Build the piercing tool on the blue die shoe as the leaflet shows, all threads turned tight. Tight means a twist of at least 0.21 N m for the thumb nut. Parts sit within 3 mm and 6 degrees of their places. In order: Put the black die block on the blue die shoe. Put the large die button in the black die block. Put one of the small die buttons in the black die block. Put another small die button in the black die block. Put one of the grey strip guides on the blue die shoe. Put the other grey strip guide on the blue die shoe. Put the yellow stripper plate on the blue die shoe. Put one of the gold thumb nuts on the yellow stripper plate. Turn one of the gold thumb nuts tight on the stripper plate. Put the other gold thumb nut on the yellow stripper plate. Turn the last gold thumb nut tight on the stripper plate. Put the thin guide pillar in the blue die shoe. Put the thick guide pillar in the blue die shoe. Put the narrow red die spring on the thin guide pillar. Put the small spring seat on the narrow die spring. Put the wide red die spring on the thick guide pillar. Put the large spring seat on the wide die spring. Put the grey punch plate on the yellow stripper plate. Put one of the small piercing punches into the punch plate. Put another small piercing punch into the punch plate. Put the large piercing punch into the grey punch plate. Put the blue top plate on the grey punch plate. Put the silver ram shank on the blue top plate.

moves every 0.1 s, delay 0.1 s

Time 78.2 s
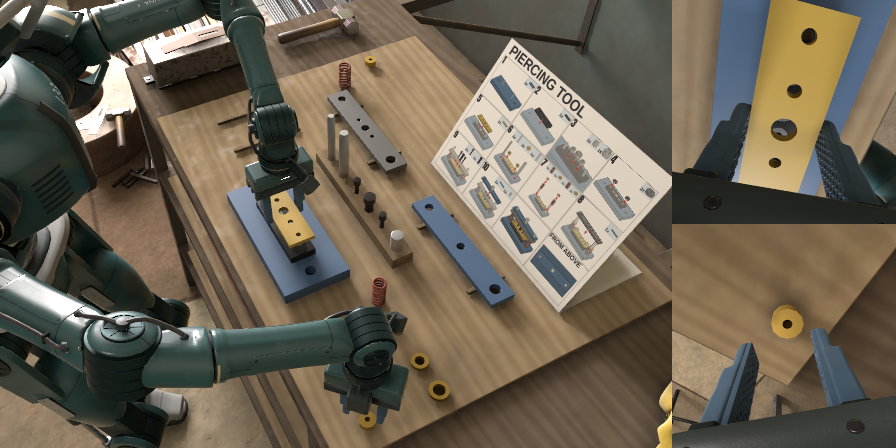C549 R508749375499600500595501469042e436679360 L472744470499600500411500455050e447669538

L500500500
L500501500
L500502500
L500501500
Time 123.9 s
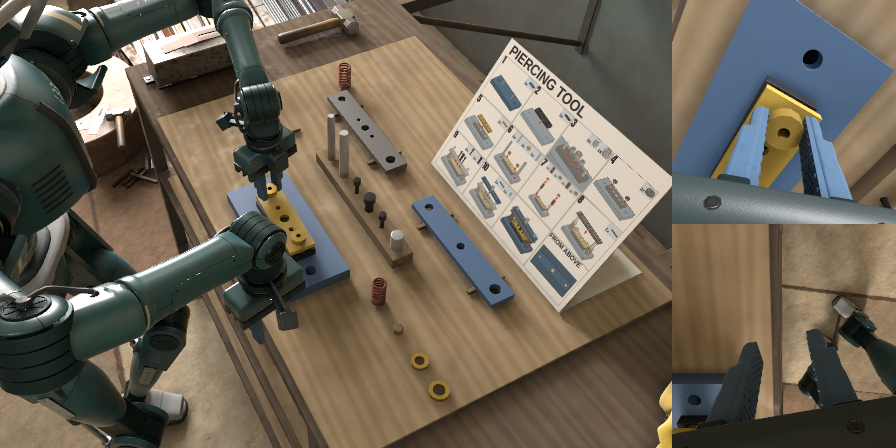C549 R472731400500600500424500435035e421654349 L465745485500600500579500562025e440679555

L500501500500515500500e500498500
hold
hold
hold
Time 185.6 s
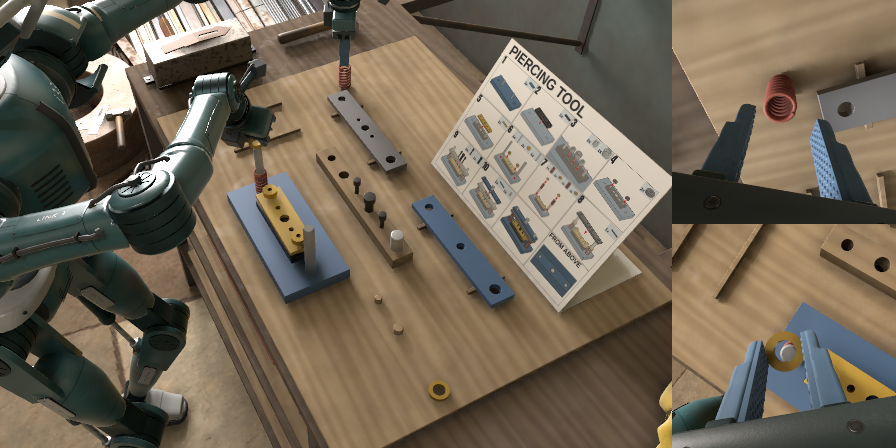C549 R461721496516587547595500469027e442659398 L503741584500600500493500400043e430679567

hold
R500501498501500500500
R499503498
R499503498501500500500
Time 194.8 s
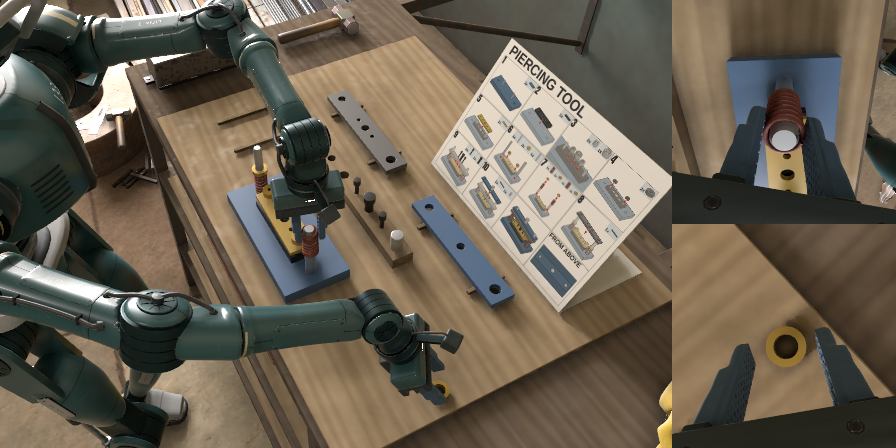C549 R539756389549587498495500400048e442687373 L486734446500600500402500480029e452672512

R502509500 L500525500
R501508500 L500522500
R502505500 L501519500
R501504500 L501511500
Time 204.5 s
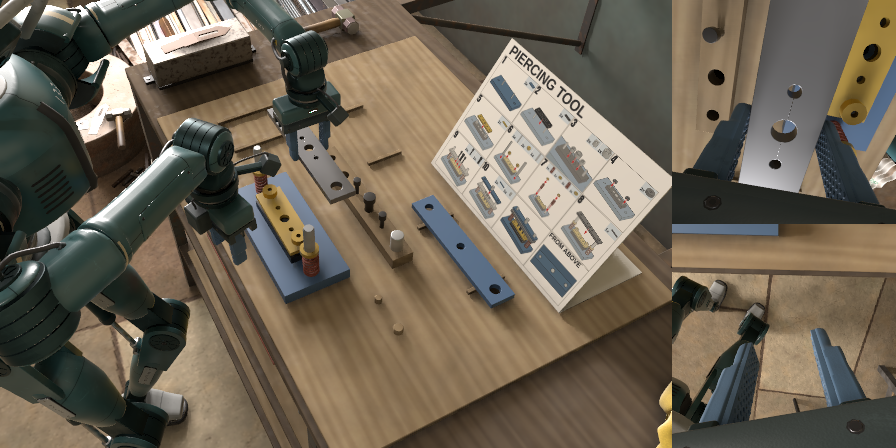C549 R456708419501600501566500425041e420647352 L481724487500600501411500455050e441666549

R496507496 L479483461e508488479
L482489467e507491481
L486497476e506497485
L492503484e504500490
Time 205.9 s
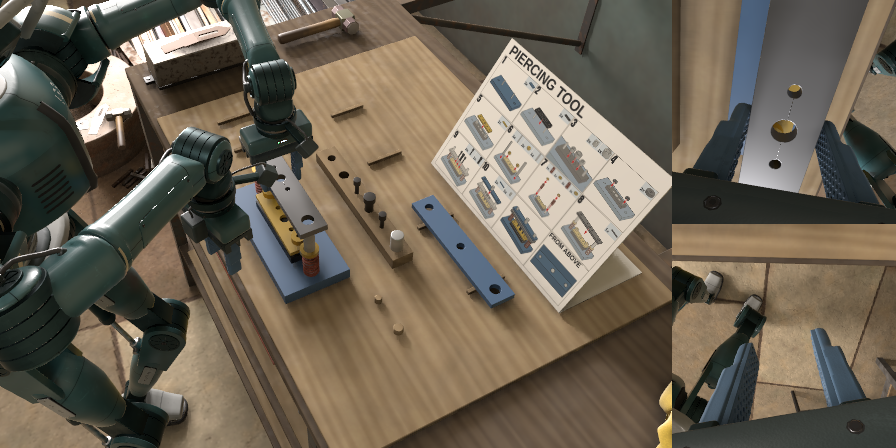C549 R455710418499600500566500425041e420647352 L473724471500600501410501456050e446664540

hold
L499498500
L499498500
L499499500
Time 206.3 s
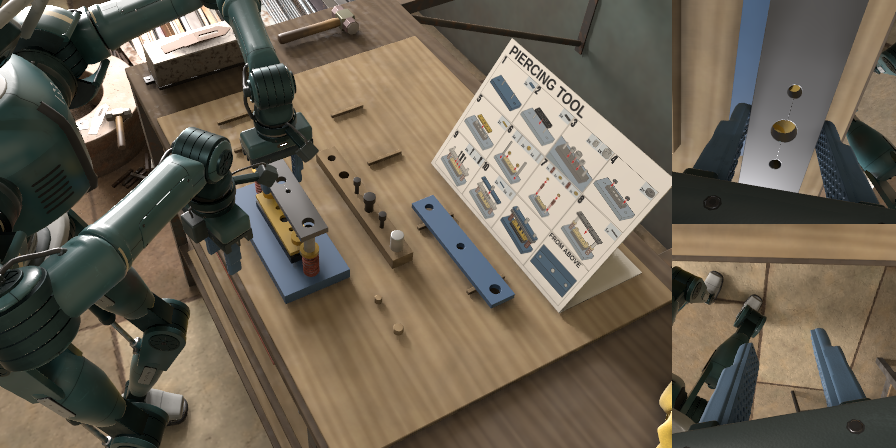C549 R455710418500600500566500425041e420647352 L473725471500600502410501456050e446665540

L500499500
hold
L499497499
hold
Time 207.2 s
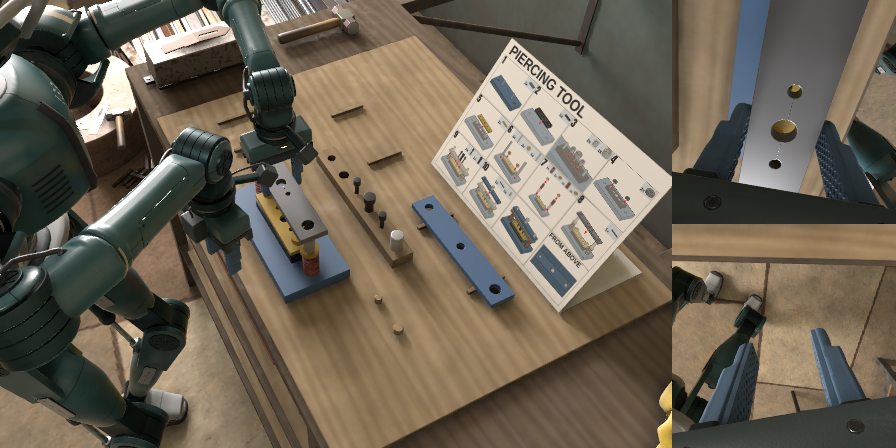C549 R455710418500600500566500425041e420647352 L473727470500600502410501456050e446665539

L500508500
L500511500
L499512500
L499511500
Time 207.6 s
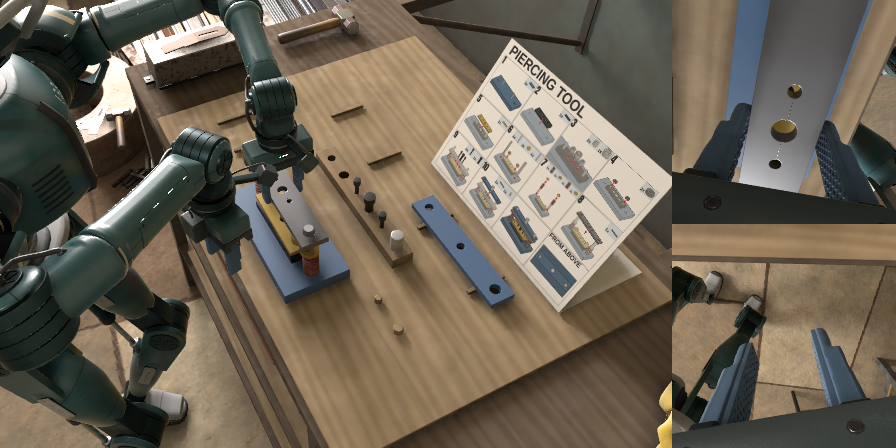C549 R455710418500600500566500425041e420647352 L473733470500600502410501456050e447668539

L500511500
L500511500
L500506500
L499505500501500500510
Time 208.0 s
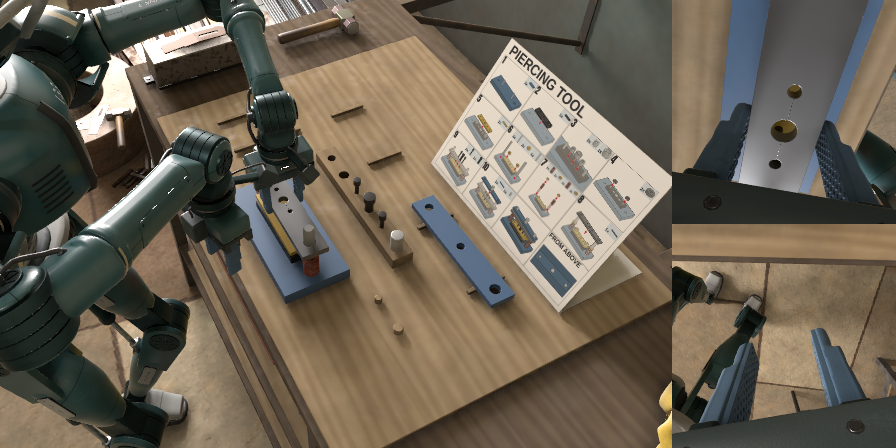C549 R455710418500600500566500425041e420647352 L473739471500600501410501456050e447671539

R499500500 L499501500501500500507
hold
hold
L500500500
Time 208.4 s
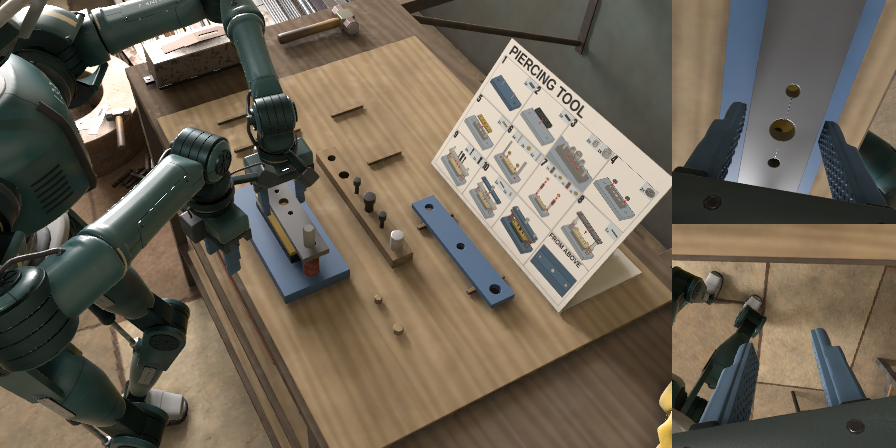C549 R455710418500600500566500425041e420647352 L473739470500600502410501456057e447671539

L500495500
L500489500
L502482499499500500500
L507475498e498486497
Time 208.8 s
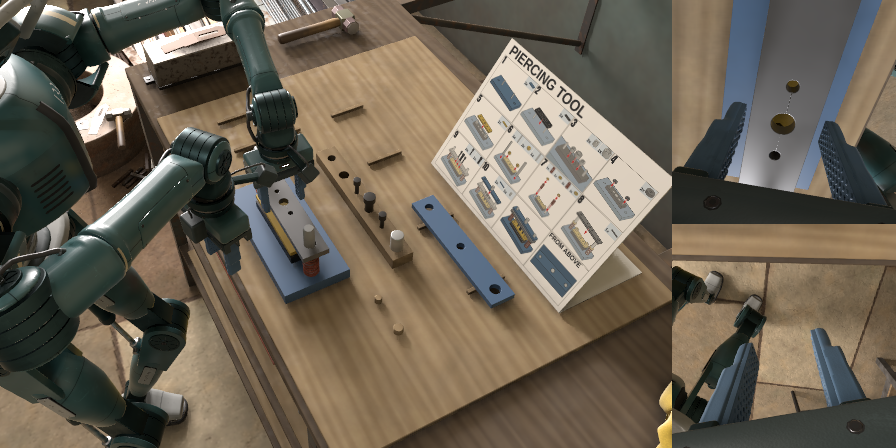C549 R455710418500600500566500425041e420647352 L473734470500600502410501456057e447669539

L514469495
L521465492
L526466490499500500500
L527469490
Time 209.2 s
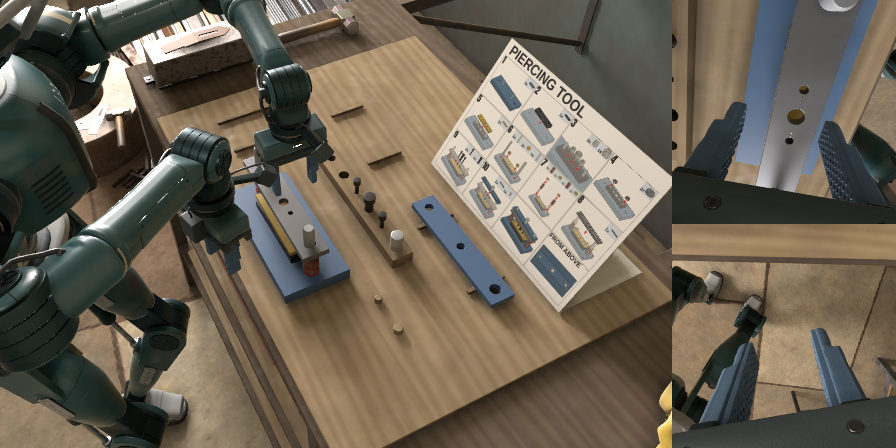C549 R455710418500600500566500425041e420647352 L482719467500600501410501456057e447663533

L525475491
L522482492
L516494494
L510503496499500500500
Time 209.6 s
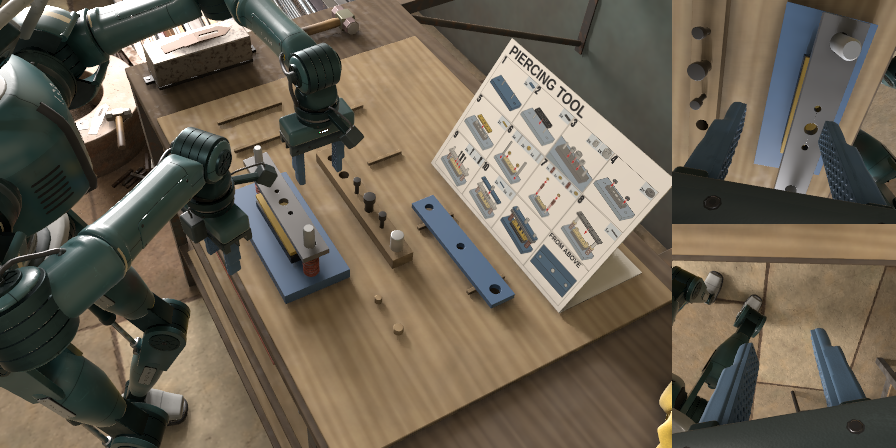C549 R455710418500600500566500425041e420647352 L492712463500600501410500456057e449661524

L504505499
L501502500
hold
hold
B500499502
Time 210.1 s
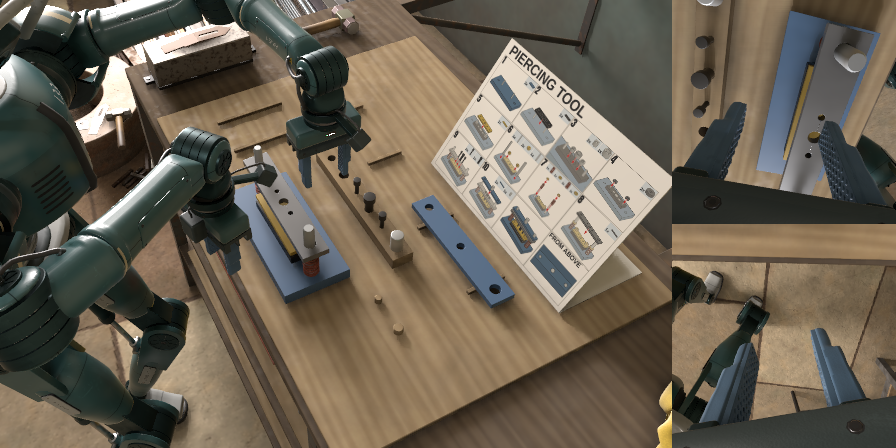C549 R455710418500600500566500425041e420647352 L493713463500600500410500456057e449662524

B501496508
B502491516
B503486524
B503482532
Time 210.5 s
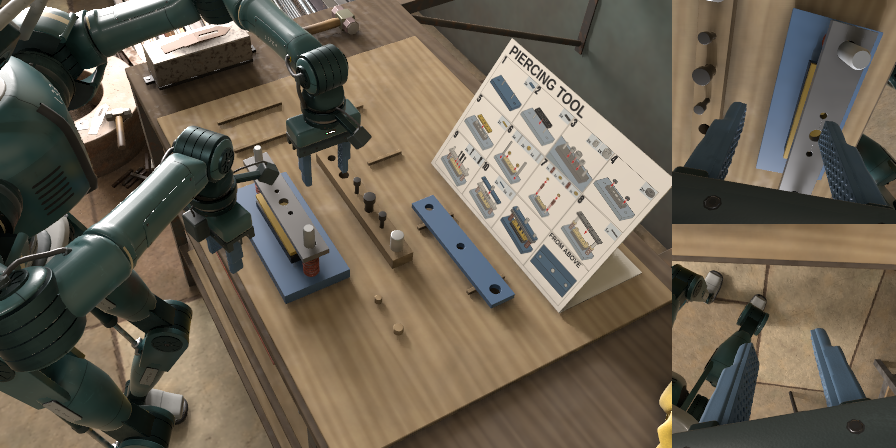C549 R457710418500600500569500428041e425647351 L493713465500600500412500453057e446662524

B504479540
B505475546
B506472552
B507469557
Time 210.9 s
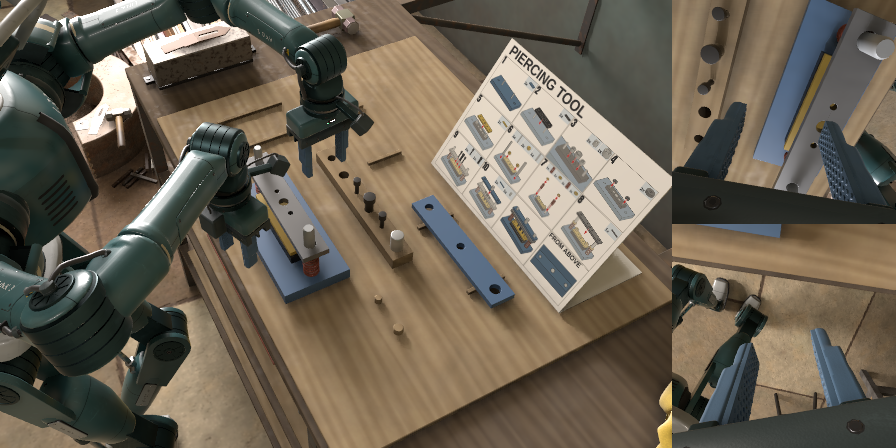C549 R463710422500600500579500439041e441647351 L492713473500600500420500440057e438662525

B508467561
B508465564
B509464566
B509464567
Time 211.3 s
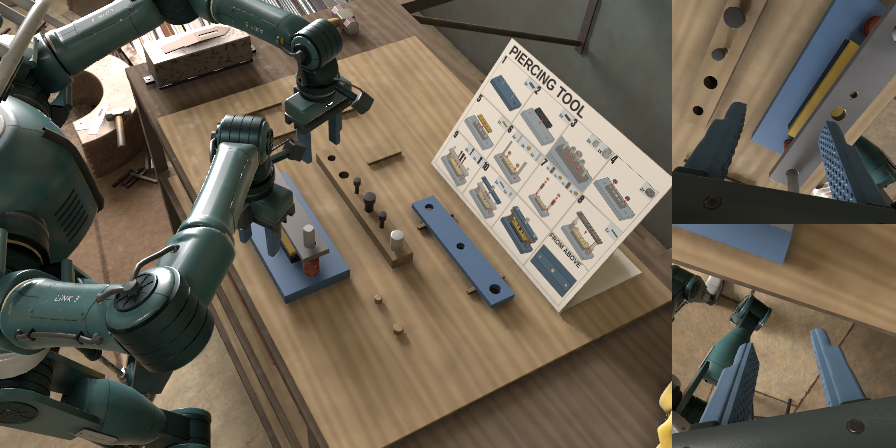C549 R470710426500600500588500453041e463647353 L490713482500600500431500427057e426662524

B508464566
B508465565
B508466562
B508468559
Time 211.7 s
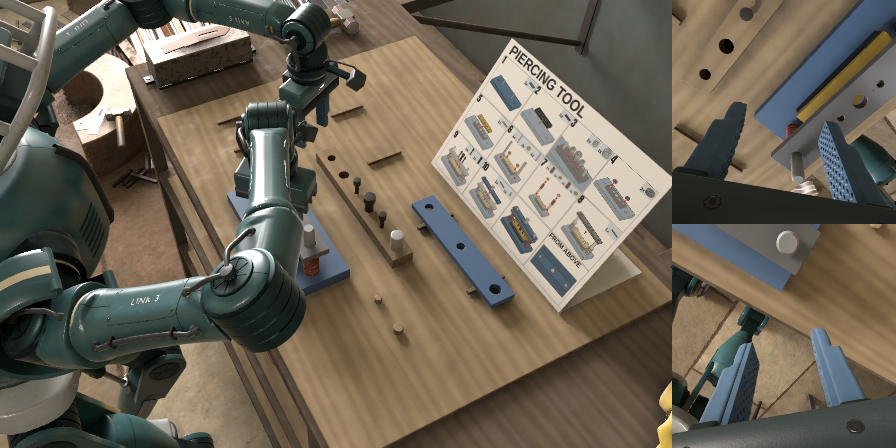C549 R478710434500600500597500474041e485647360 L485713493500600500450500414057e415662520

B507471555
B506474549
B505477543
B504480537
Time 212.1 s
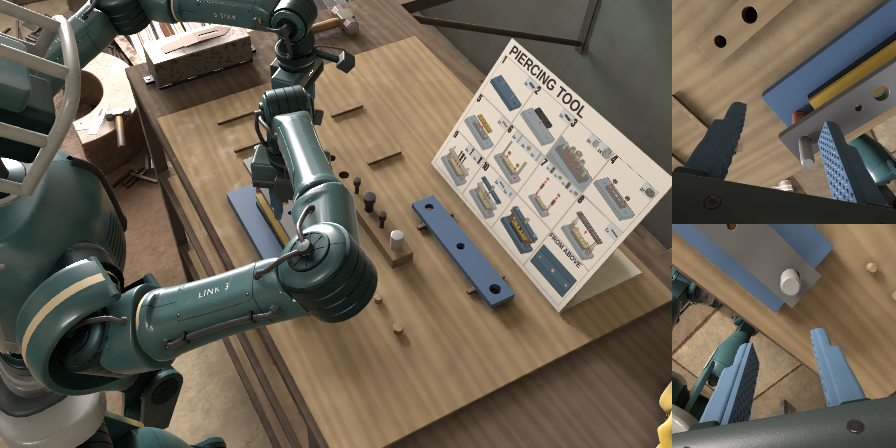C549 R482710440500600500599500488041e501647369 L480713499500600500462500407057e406662516

B503484529
B502488521
B501493513
hold
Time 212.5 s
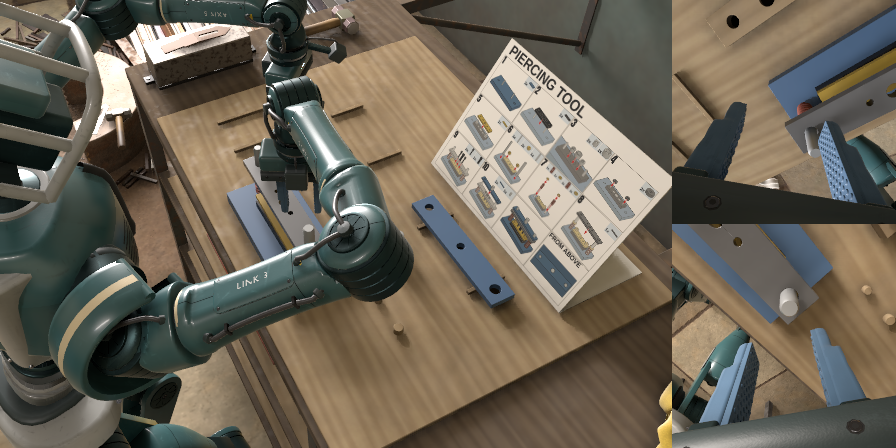C549 R484710444500600500600500497041e507647373 L477713502500600500470500405057e403662513

hold
R500499500 L501501500500500500472
R504495496 L507505498500499499500
R509491491 L515509495499498498500
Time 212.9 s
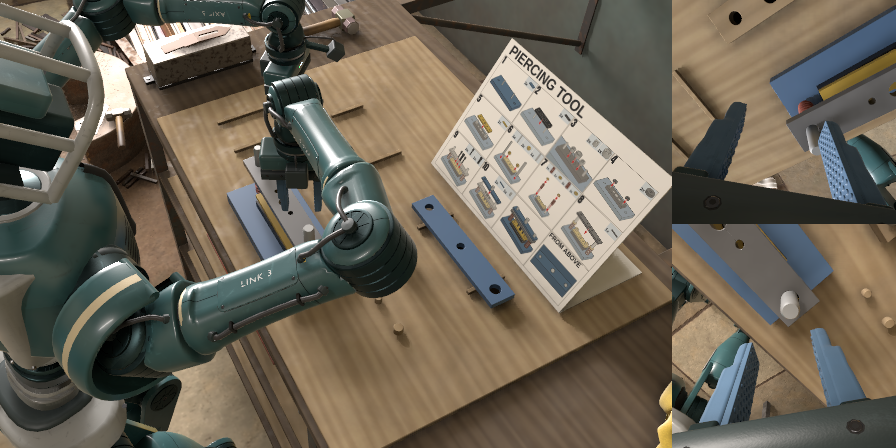C549 R484710444500600500600500497041e507647372 L478713503500600500470500404050e404663513

R516491484 L524514492499496496500
R521493478 L531519490499493493500
R522499477 L539525489499491490500
R520504481500500500500 L544528488498489488500
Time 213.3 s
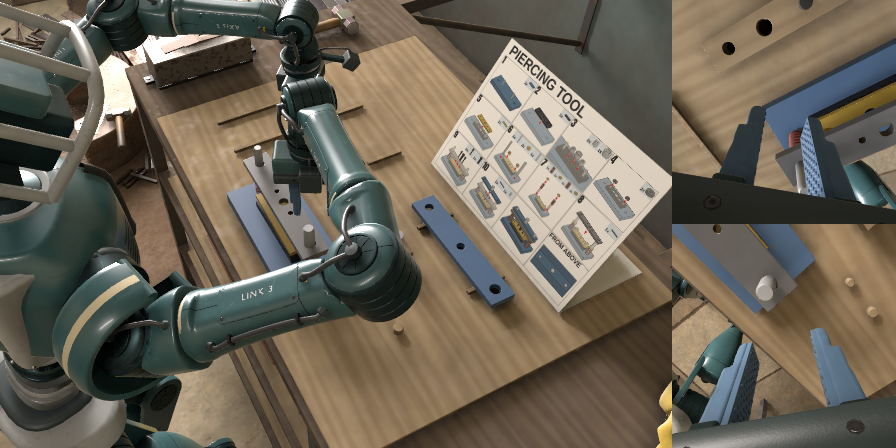C549 R491706436500600500600500497041e509650362 L489721499508600498478500402029e411668508

R513509488 L539528489499490489500
R506511494 L531526492499492491500
R501507498 L521523495500494494500
L512519497500496496500
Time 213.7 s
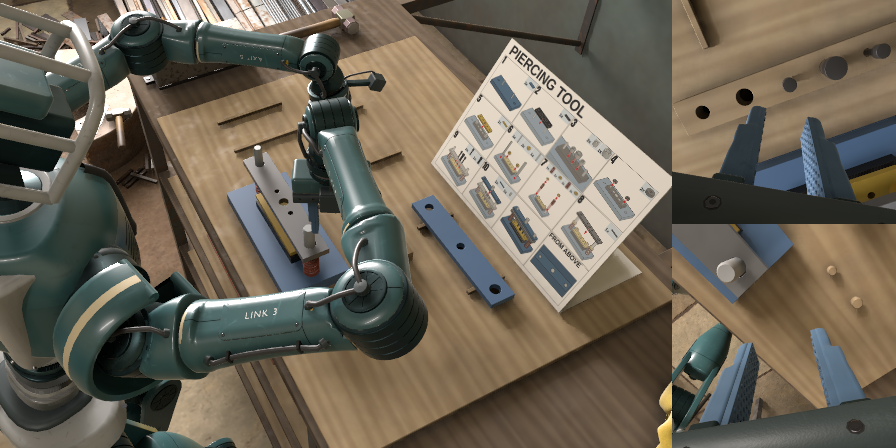C549 R496710431500600500600500497041e510653357 L505733494523597498492500400029e418676503

R500500500 L506513499
L502508500
hold
hold
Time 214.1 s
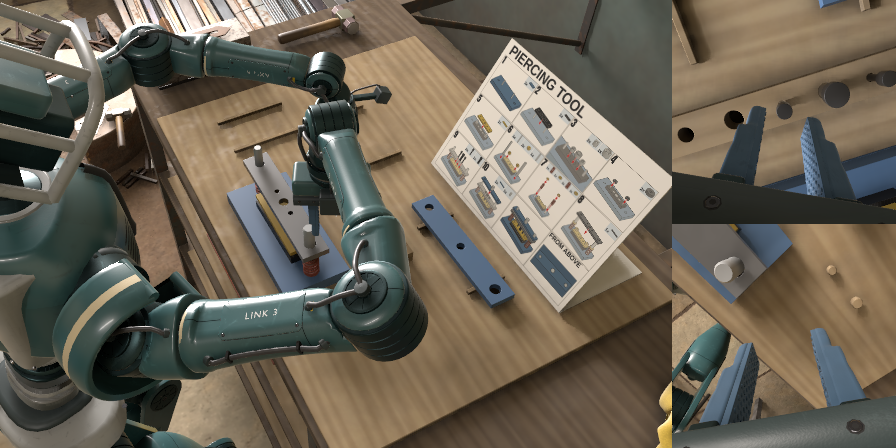C549 R496710431500600500600500497041e510653357 L507738493525597499494500400029e419678502

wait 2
L500500500
L500503500
L501507499
L502513499
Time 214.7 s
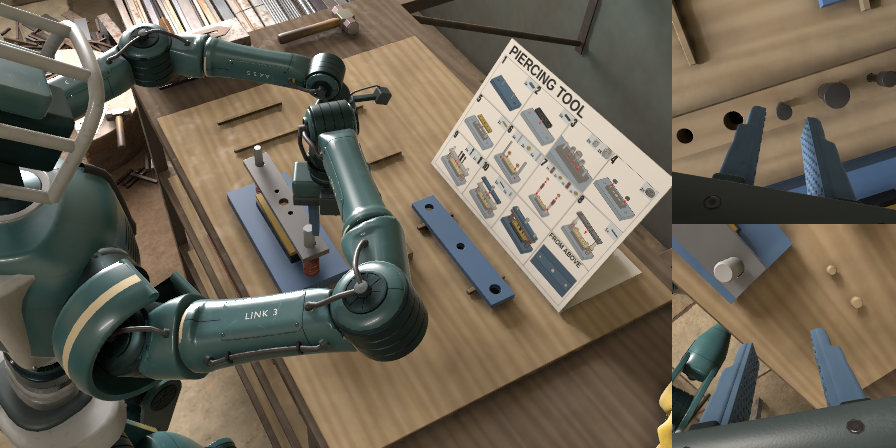C549 R496710431500600500600500497041e510653357 L507739493525597499494500400029e419679502

L503518499
L503519499
L502516500
L501511500
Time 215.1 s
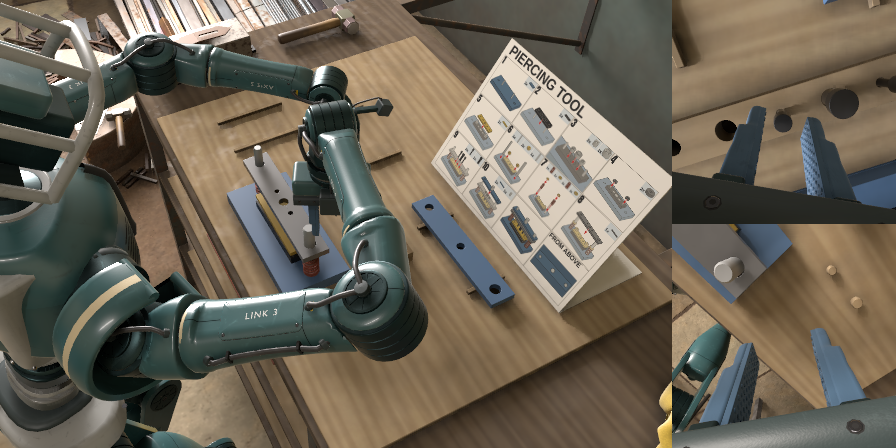C549 R496710431500600500600500497041e510653357 L508746493525597498494500400029e421683501

L501506500
L500503500500500500471
hold
hold
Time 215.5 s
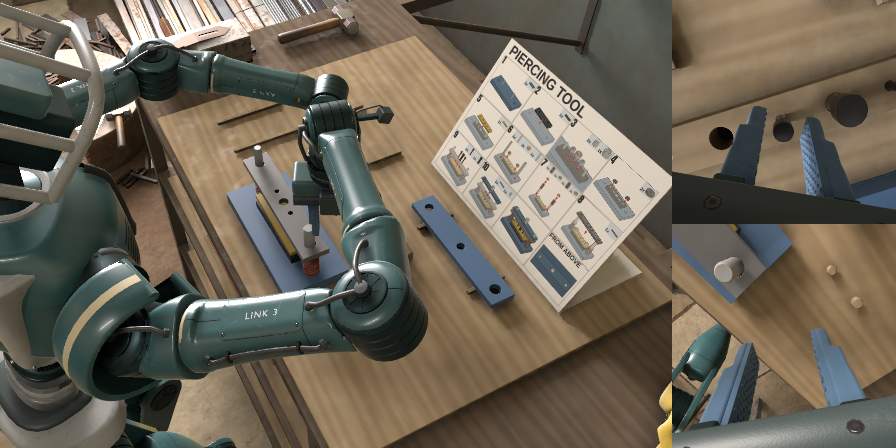C549 R496710431500600500600500497041e510653357 L508748493525597499494500400015e421684500

L500500500
hold
hold
L500497500
L500491500
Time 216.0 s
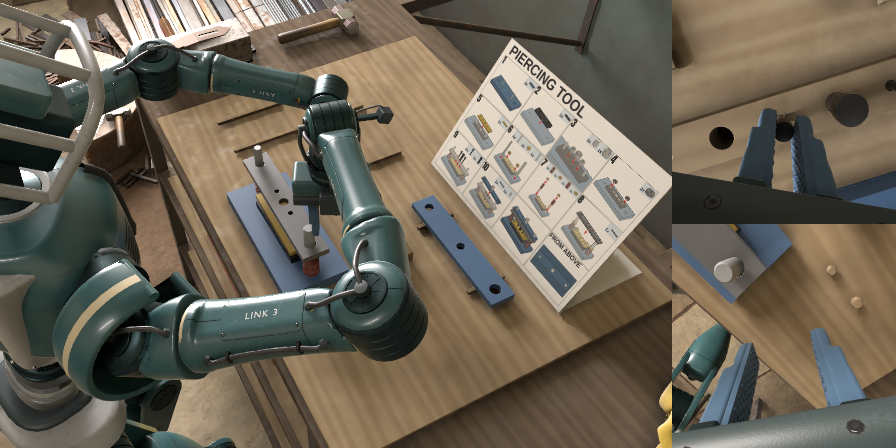C549 R496710431500600500600500497041e510653357 L508748493525597499494500400013e421684500

L500483500500501499500
L500475500
L497467498500505500500
L493461496500511501500
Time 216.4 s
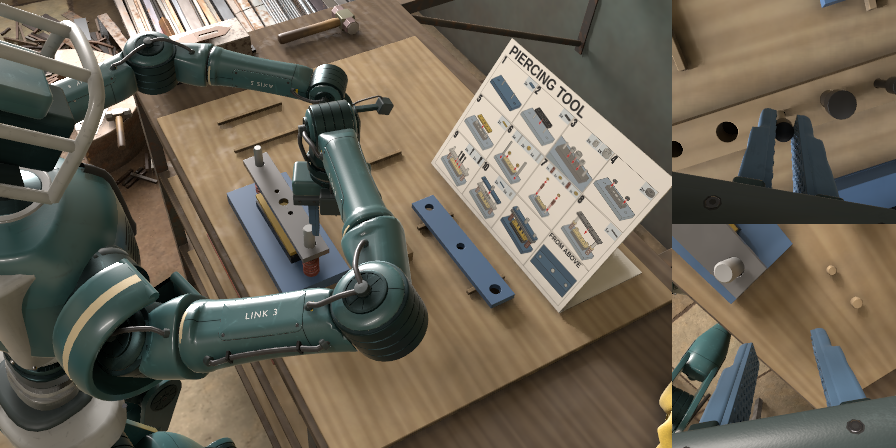C549 R496710431500600500600500497041e510653357 L508740493526597498492500400013e420678502

L485460493500516501500
L475462488500520500500
L465469484499523500500
L459477481499525500500
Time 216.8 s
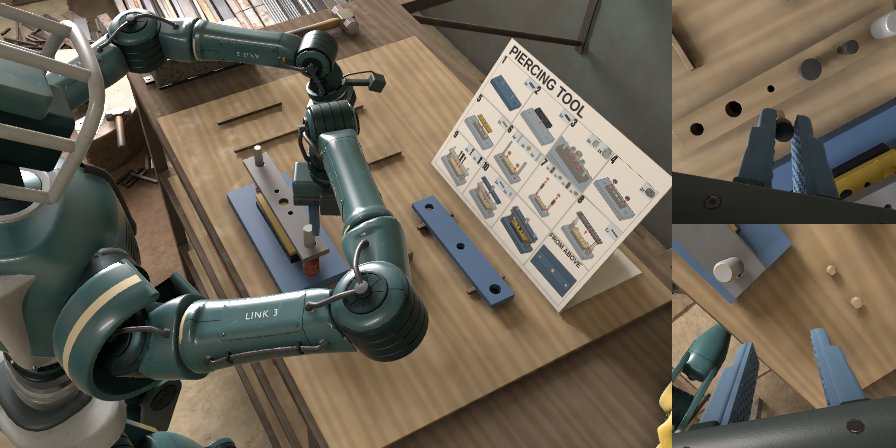C549 R496710431500600500600500497041e510653357 L500723489524597492467501406013e411670509

L457486480500524500500
L457491481500522501500e473493517
L460496483500519501500
L465500485500515501500
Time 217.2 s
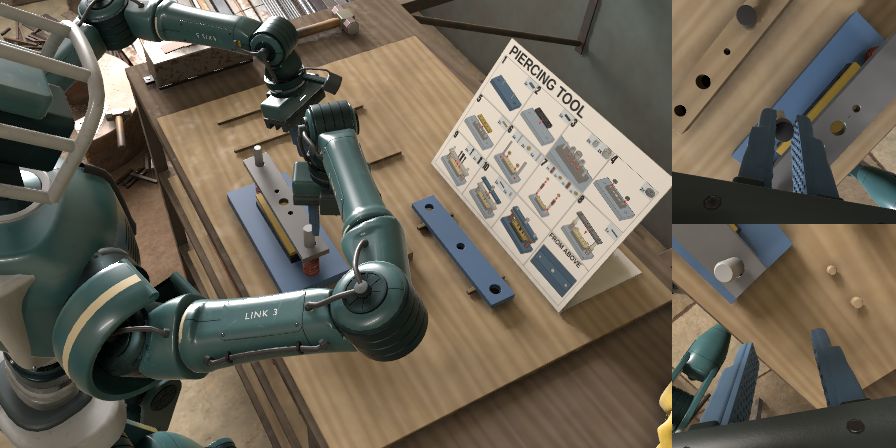C549 R496710431500600500600500497041e510653357 L479716480520597484434501425013e399667517

L474504488499511501500
L483509492499507501500
L491510496
L497508499500501500500
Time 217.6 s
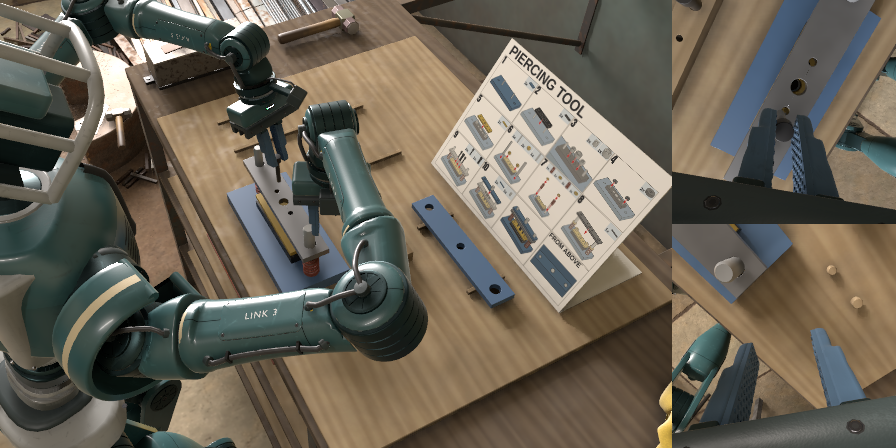C549 R496710431500600500600500497041e510653357 L470719476517597481426500433013e394669520

hold
hold
L500500500
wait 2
L500503499
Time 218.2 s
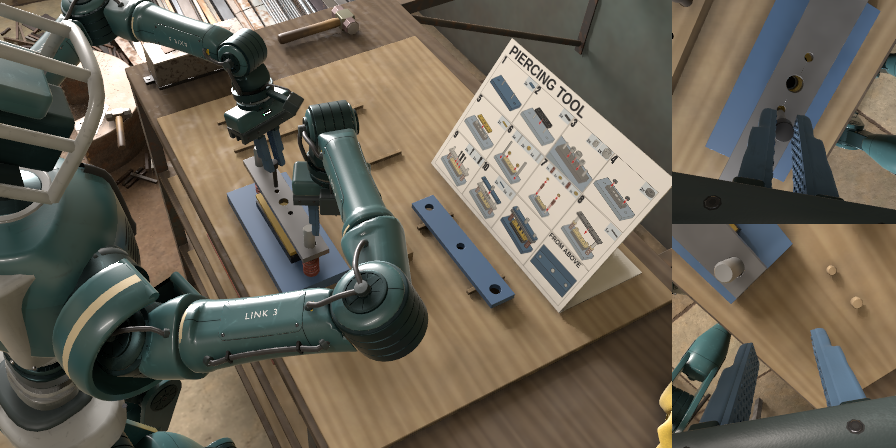C549 R496710431500600500600500497041e510653357 L470720476517597481425500433013e394670520

L501505498
L501504498
hold
L500501500
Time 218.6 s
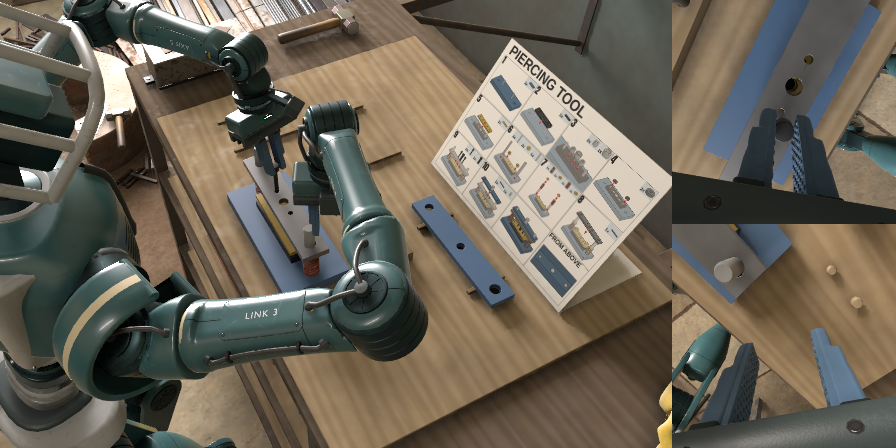C549 R496710431500600500600500497041e510653357 L470722476517597481425500433013e394670520

L500502500
L500504500
L500504500501500500500
L500503500
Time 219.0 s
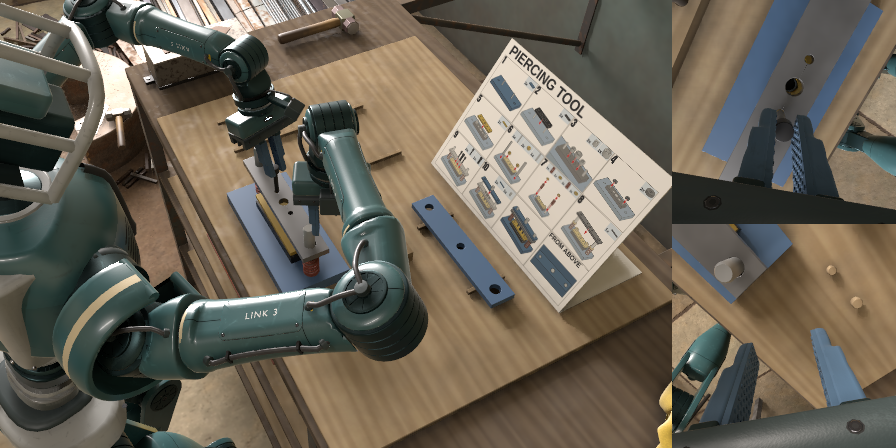C549 R496710431500600500600500497041e510653357 L470723476517597482425501433013e394671520

hold
hold
hold
R503503506500501500488 L500502500
R507507512 L500506500
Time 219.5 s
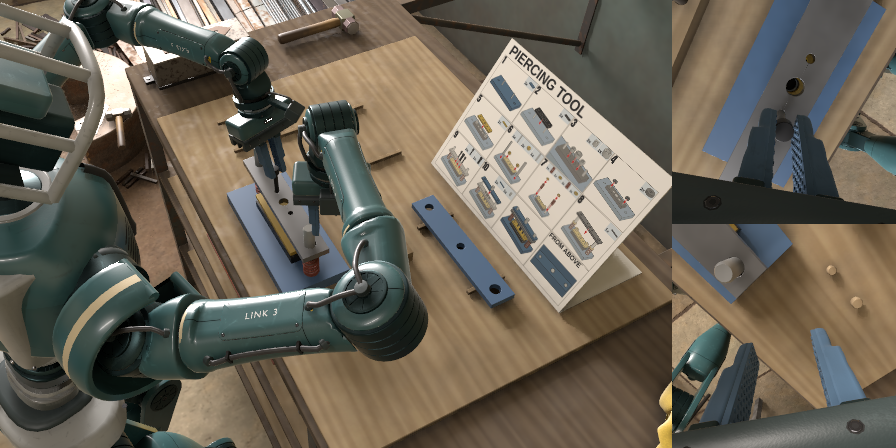C549 R497710432500600500600500496041e510653358 L470724476517597482425501433013e395671520

R511510518500503500500e501499517 L500511500
R514513524500504500500e501499522 L500513500
R517517531500506500500e502503529 L500514501
R520519535500507500500e502507534 L500514501
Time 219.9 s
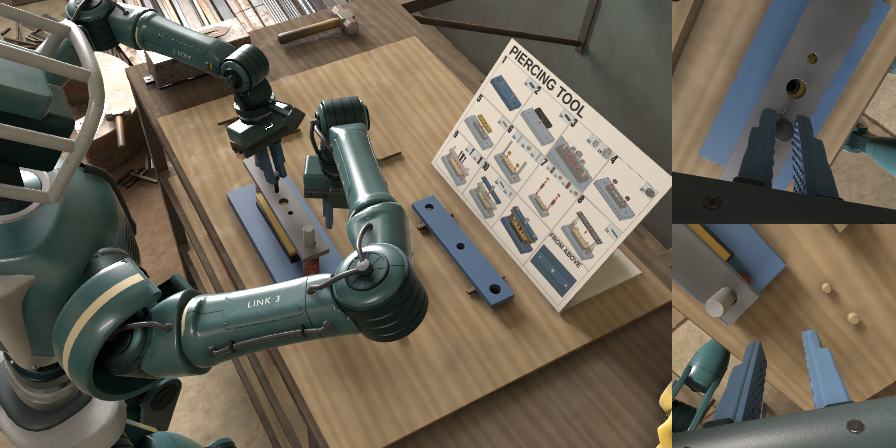C549 R502715441499600500600501491029e511654369 L470728475517597482425501433013e395674521

R522521538501508500500e500508536 L500515500
R522521538501509499500 L499514500
R521521537500509499500 L500509500
R520521535500508499500 L500504500500500500510
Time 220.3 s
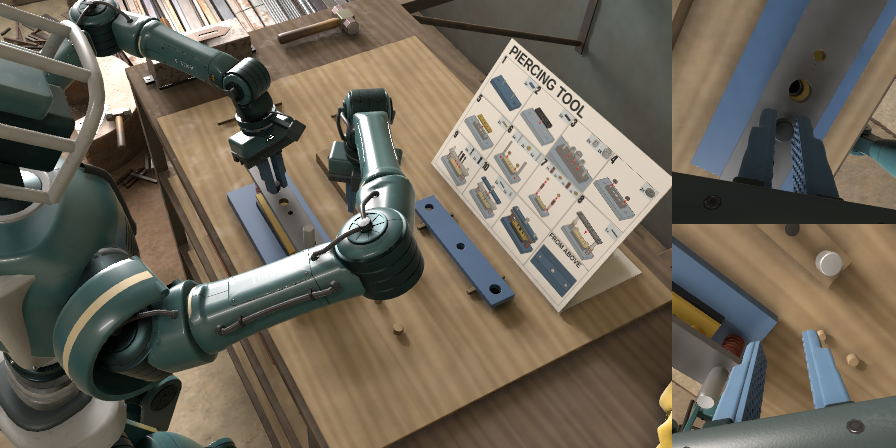C549 R511724457499600500598501479029e510658385 L470734475517597482425501433013e395676521

R517521530501506500500 L500501500500500501508
R513521523501504500500
R508519515501503499500 L500500500
R505516509501502499500 L500499500
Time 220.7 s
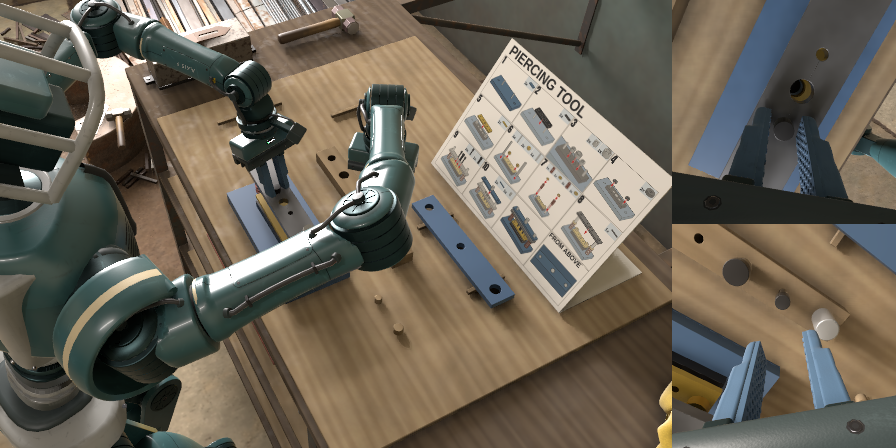C549 R518734469499600500596501470029e508665397 L470735476516597482425500433021e395677521

R503511504 L500495500
R501506501 L499489500
L496483504
L493478509501500501500
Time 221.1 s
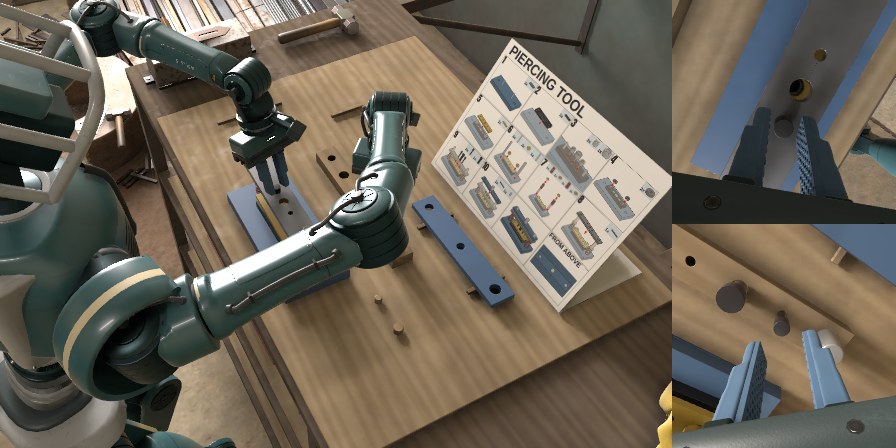C549 R519738471500600500595500469029e508667398 L470732476516597482425500433021e394675521

L486476519503500502500
R500500500 L479476527504500503500
L473476534504500505500e474485507
L471478537505500506500e473485506
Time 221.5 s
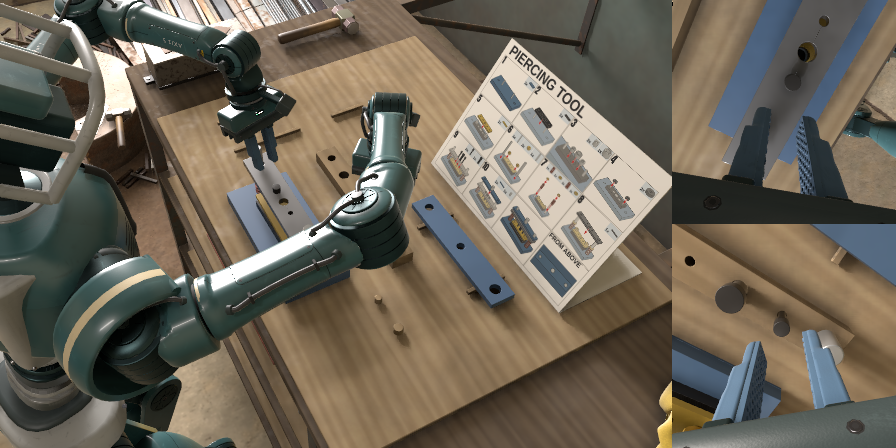C549 R519738471500600500595500469029e508667398 L463721485513598486425501433021e385669524

L470479539506500506500e473488505
L470480539506500506500e474490504
L472482536505500505500e476492503
L474486533504500504500e479494502
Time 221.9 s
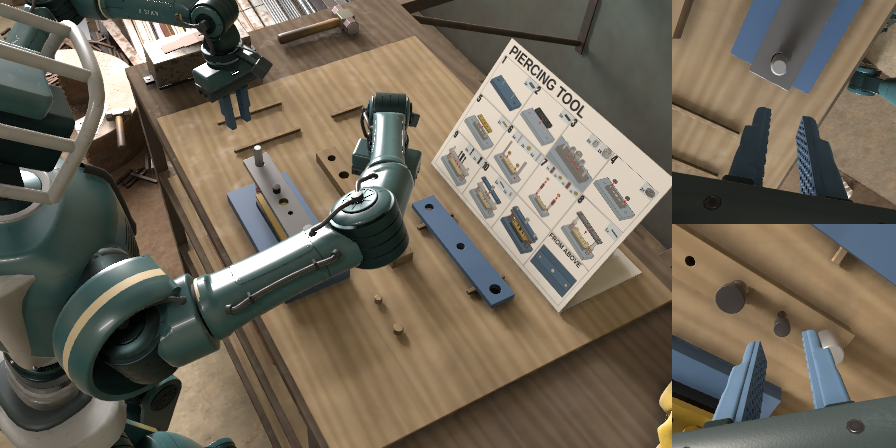C549 R519738471500600500595500469029e508667398 L450712503505600495425500433021e374664526

L478491529504500504500
L482496523503500503500
L488502515502500502500
L493507509
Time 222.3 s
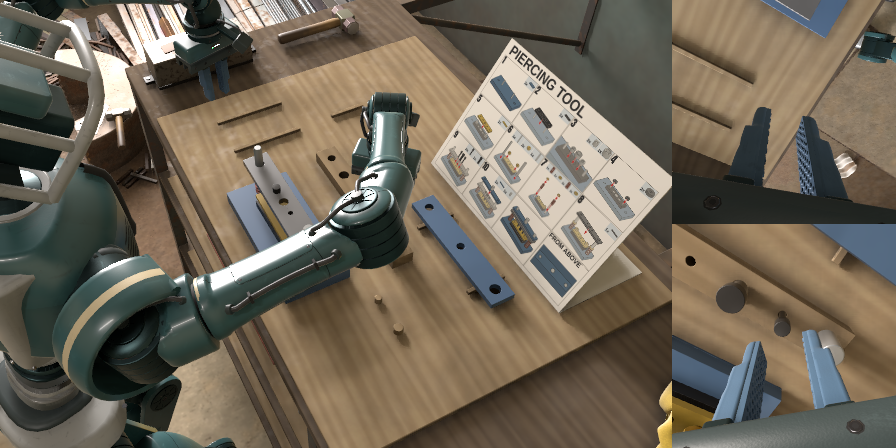C549 R519738471500600500595500469029e508667398 L441709515500600500425500433021e367664526

L497506504
hold
hold
R500508500499500500500
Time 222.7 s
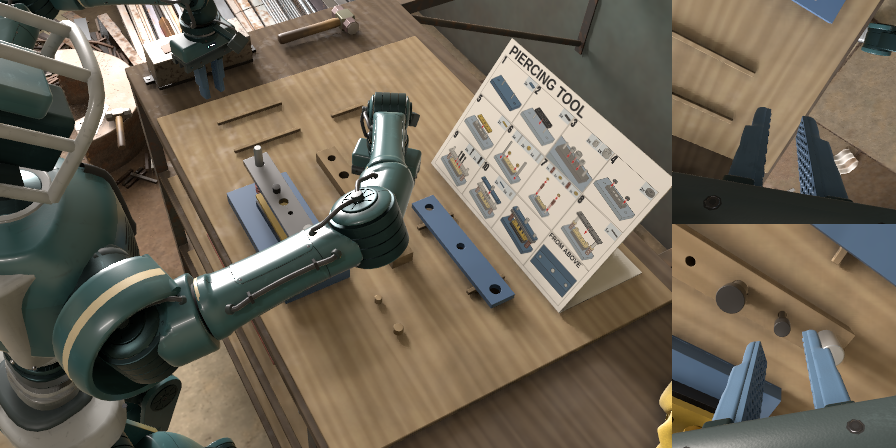C549 R519738471500600500595500469029e508667398 L440711516500600500425500433021e366665527

R499516501
R499520501499500501500
R500520501
R500515501
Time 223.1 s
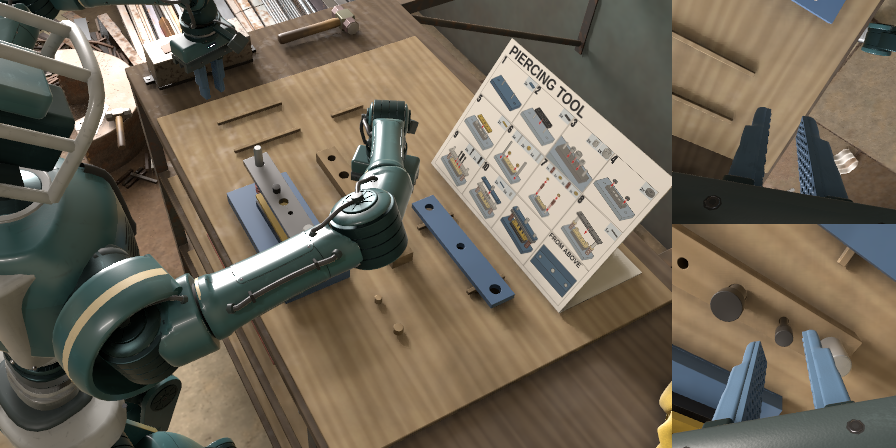C549 R519745471499600499595501469029e508671400 L440711516500600500425500433021e366665527

R500508500
R500503500
hold
hold
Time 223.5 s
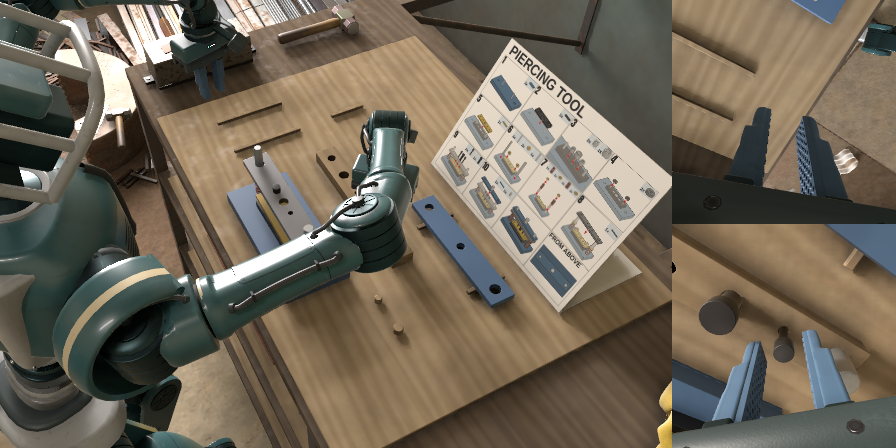C549 R519748471499600499595501469029e508672400 L440711516500600500425500433021e366665527

R500500500500500500471
hold
hold
hold
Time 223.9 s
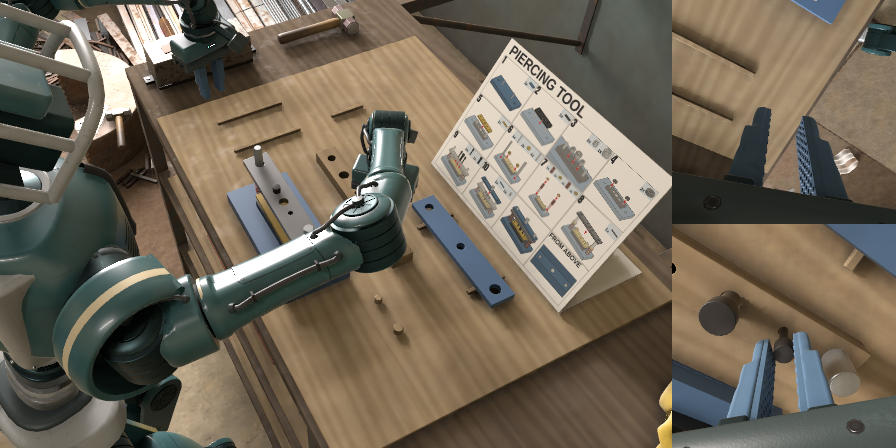C549 R519748471499600499595501469014e508672400 L440711516500600500425500433021e366665527

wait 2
R500499500
R500494500
R500487500
R500479500
